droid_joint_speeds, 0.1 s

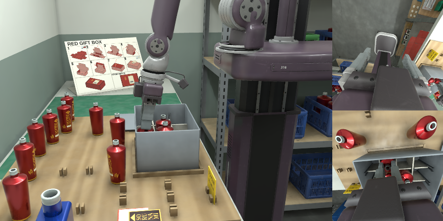R joints 86 -10 84 93 11 3 -12, 83 -458 952, 2 -17 -98, -100 -9 -1, 21. L joints -31 36 -12 130 0 26 31, 350 13 1072, 0 0 -100, 0 -100 0, 94. Torso joints 838. Base. Camera 912 -492 1277, -94 11 -33, 11 99 0

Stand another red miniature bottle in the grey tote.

[-0.02, -0.09, -0.01, 0.03, -0.27, 0.06, 0.29, 0.69, 0.01, -0.02, -0.01, 0.01, 0.00, 0.01, -0.01, 0.00, -0.006, 0.000, 0.000, 0.00]
